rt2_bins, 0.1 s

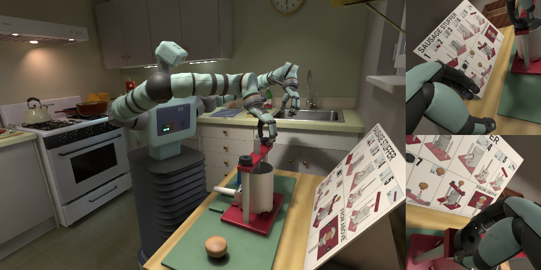R 583 42 220, -1 1 -100, 95 -30 -1, 28, tips 12 18 104, 18 59 105, 3 59 105. L 508 302 262, -15 -31 -94, -91 42 0, 39, tips 13 -13 104, 18 -65 106, 4 -65 105. Base. Camera 976 -551 448, -74 61 -28, 65 76 -6

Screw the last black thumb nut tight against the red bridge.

0 128 128 128 128 127 91 209 128 127 128 128 128 128 128 128 128 128 128 128 128 128 128 129 128 128 128 128 128 128 128 128 128 128 128 128
